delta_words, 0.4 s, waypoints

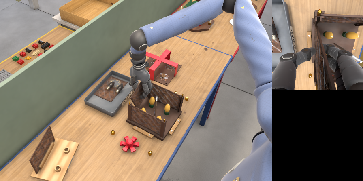R 50 1026 975, 10 99 -5, 81 -11 -57, 6, tips 0 -16 177, 15 11 178, -15 13 178. Base. Camera 1161, 2 72 70, 100 -2 0

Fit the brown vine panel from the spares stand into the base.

R left 5 up 63 near 3 tipaway 0 open 18t500493500i500512500m500510500
